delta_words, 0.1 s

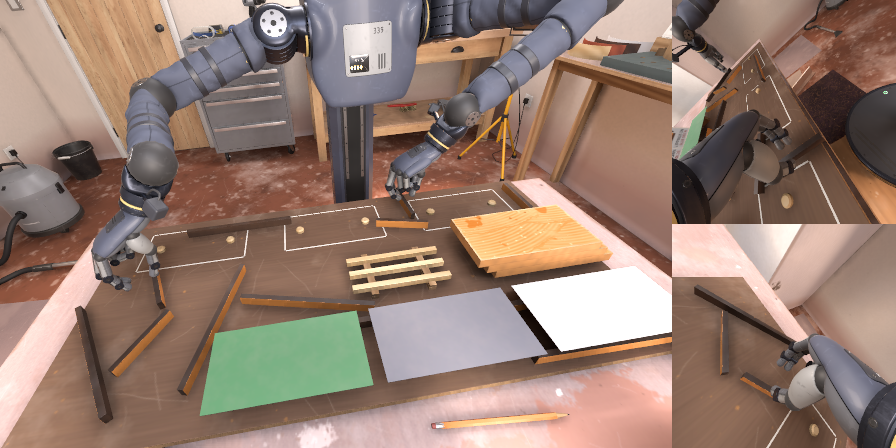R -398 414 385, 0 100 -1, -85 -1 -53, 31, tips 15 24 124, 23 70 125, 7 70 125, -10 40 66, -22 39 60. L 145 430 644, 0 100 0, 99 0 14, 21, tips 15 -29 124, 24 -65 125, 6 -65 125, -10 -42 60, -22 -40 54. Base. Camera 482, -4 63 78, 100 6 0

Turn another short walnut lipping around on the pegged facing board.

R right 6 down 13 away 15 tipaway 0 open 1t500500500i500499500m500500500r500500499l500500500 L left 1 up 2 tipaway 0 open 1t500500500i500500500m500500500r500501502l500500503
